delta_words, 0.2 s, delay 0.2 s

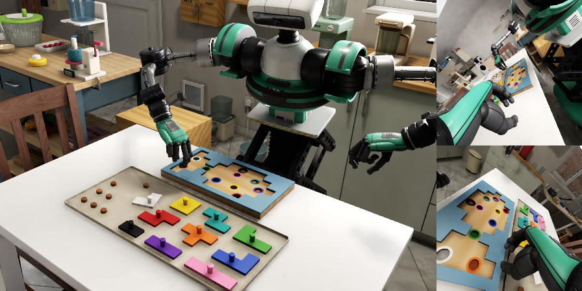R -104 662 1176, 0 100 0, 70 -1 -72, 26, tips 15 26 124, 24 67 125, 6 67 126, -10 40 66, -21 39 59. L 413 573 1010, -27 96 10, 89 28 -36, 26, tips 15 -26 124, 23 -67 125, 6 -67 125, -10 -40 67, -21 -39 60. Base. Camera 737, 1 46 89, 100 -3 0

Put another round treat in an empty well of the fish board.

R left 101 down 4 near 22 cw 5 close 1t500501500i500500500m500500500r500500500l500500500 L right 0 open 1t500500500i500500500m500500500r500500500l500500500 B500500500
